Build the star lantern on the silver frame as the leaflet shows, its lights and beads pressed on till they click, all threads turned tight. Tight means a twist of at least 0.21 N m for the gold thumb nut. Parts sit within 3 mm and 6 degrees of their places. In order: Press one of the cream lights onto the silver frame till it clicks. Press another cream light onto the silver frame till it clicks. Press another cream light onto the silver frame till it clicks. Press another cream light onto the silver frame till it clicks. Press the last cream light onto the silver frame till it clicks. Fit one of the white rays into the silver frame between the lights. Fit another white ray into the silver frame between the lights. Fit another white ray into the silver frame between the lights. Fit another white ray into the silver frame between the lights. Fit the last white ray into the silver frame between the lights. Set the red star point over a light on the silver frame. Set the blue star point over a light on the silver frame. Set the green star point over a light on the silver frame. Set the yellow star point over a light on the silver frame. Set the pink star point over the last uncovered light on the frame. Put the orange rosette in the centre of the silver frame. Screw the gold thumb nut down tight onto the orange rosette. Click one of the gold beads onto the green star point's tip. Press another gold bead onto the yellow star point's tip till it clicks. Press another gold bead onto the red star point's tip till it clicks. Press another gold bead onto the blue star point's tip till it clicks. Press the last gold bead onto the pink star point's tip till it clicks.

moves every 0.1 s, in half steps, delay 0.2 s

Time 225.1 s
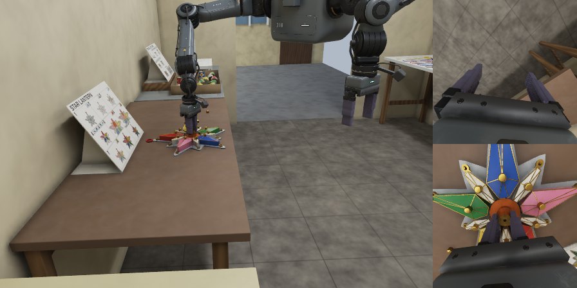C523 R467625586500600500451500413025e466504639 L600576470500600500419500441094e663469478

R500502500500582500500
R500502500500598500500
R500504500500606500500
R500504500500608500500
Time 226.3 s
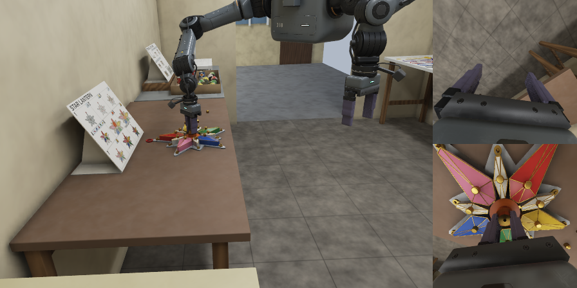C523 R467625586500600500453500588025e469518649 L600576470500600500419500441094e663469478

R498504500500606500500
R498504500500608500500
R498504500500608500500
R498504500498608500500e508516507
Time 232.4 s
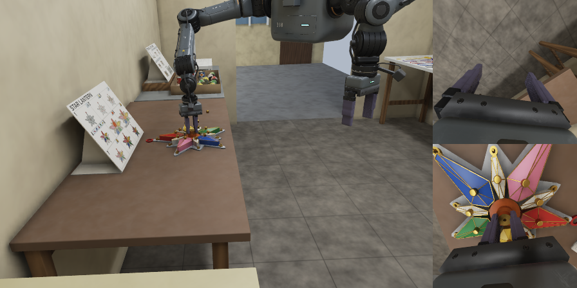C523 R467625586500600500402500479025e467509644 L600576470500600500419500441094e663469478

R500504500500610500500
R500504500500610500500
R498504500500608500500
R498504500500610500500
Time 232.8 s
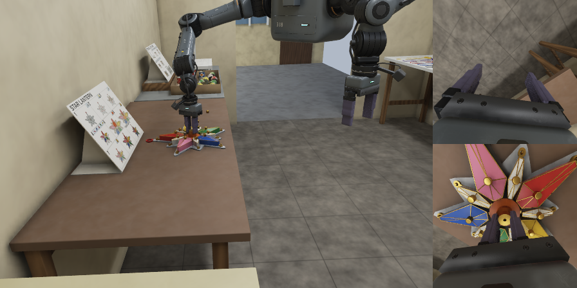C523 R467625586500600500419500558025e468514647 L600576470500600500419500441094e663469478

R498504500500610500500e506518506
R498504500500608500500
R498504500500608500500
R498504500500610500500
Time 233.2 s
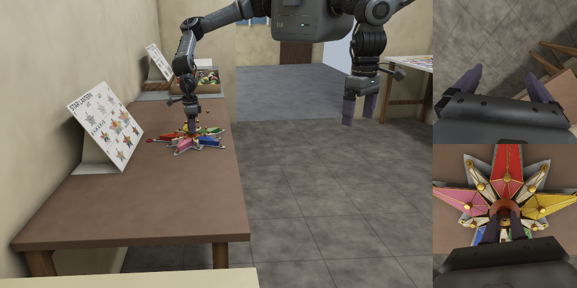C523 R467625586500600500488500599025e469519649 L600576470500600500419500441094e663469478

R498504500500610500500
R498504500500610500500
R498504500500610500500
R498504500500608500500e508516507
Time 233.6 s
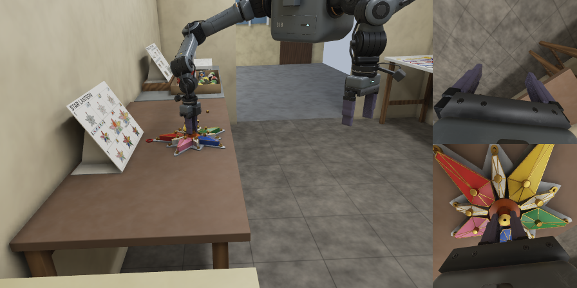C523 R467625586500600500565500576025e471524651 L600576470500600500419500441094e663469478

R498504500500608500500
R498504500500610500500
R498504500500610500500
R498504500500608500500
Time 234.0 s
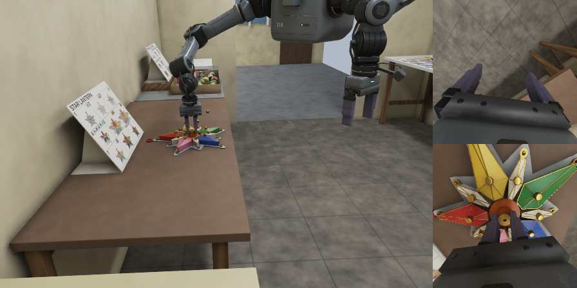C523 R467625586500600500600500492025e474529653 L600576470500600500419500441094e663469478

R500504500500610500500e508516505
R500504500500606500500e500500500
R500504500500590500500
R500504500500570500512
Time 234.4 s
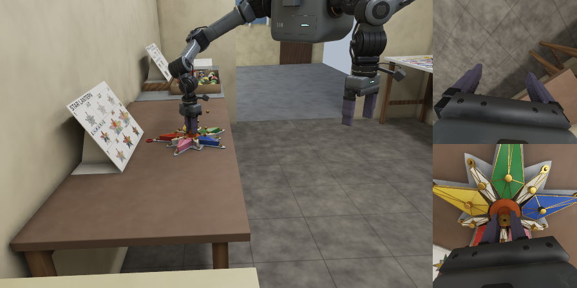C523 R467625586500600500562500422025e475532654 L600576470500600500419500441094e663469478

R500504500500540500500
R500504500500514500500
hold
hold
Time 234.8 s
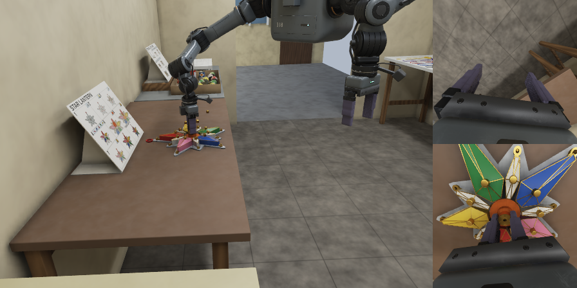C523 R467625586500600500533500406029e476533654 L600576469500600500419500441094e663469478

R500500500
R500500500500494500500
R500500500500472500500
R500498500500446500500e492484497
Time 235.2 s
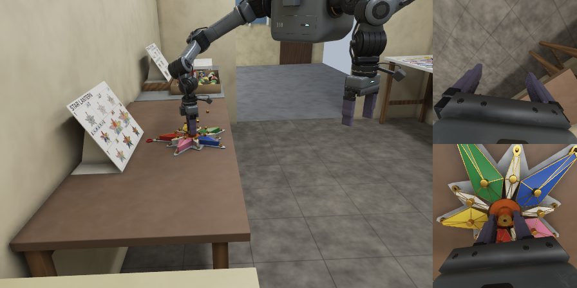C523 R467626586500600500534500406037e476533654 L600576469500600500419500441094e663469478

R500498500500420500500
R500500500500400500500
R500500500500392500500
R500500500500392500500
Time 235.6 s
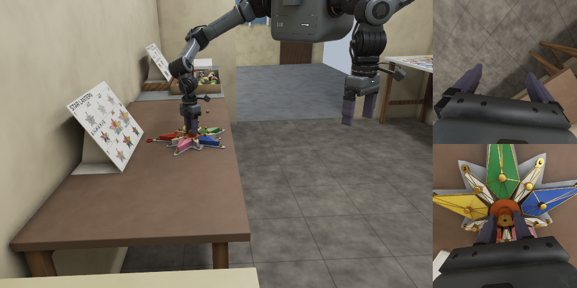C523 R467625586500600500574500433037e475531653 L600576469500600500419500441094e663469478

R498500500500392500500e489478493
R500500500500392500500
R500498500500394500500
R502500500500394500500
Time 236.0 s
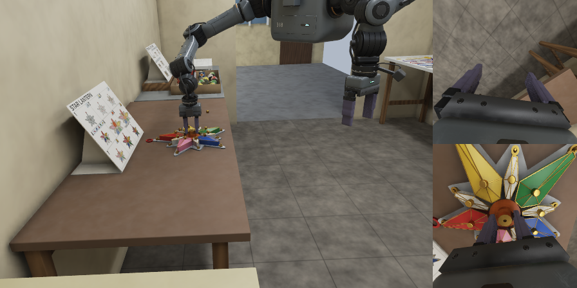C523 R467625586500600500599500510037e473527652 L600576469500600500419500441094e663469478

R500500498500392500500e491476491
R500500500500392500500
R498498500500392500500
R502500500500392500500
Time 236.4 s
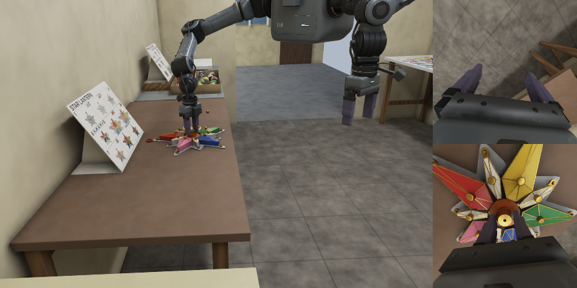C523 R467625586500600500551500586037e470521650 L600576469500600500419500441094e663469478

R500500498498392500500e493476489
R500500500500394500500
R500498500500394502500
R502500500500392500500
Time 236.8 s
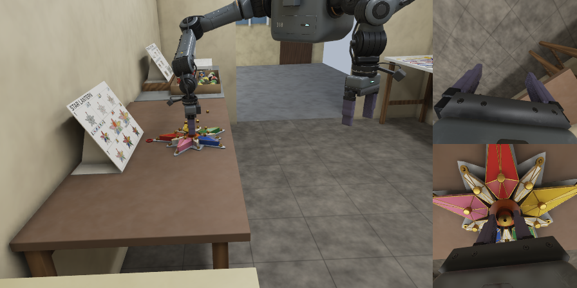C523 R467625586500600500471500596037e469516648 L600576470500600500419500441094e663469478

R500500502500392500500
R498500500500392500500e493470481
R500500500500392500500
R500500500500394500500
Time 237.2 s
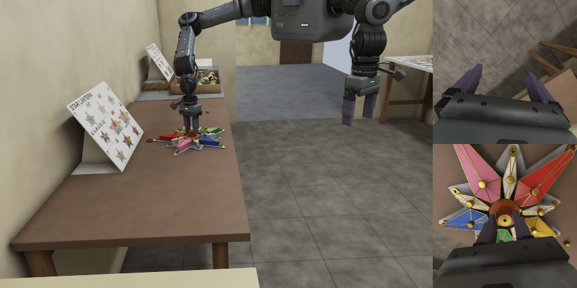C523 R467625586500600500409500542037e467511644 L600576470500600500419500441094e663469478

R500500502500394500500
R500498498500392500500e499488492
R500498498500392500500e500496498
R500500500500396500500e500498500
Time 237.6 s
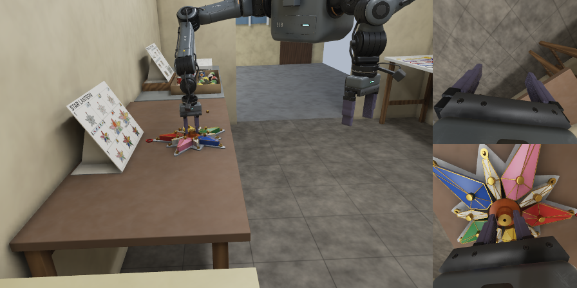C523 R467625586500600500404500472037e467507642 L600576470500600500419500441094e663469478

R500500500500412500500
R500500500500432500463
R500500500500462500500
R500500500500488500500
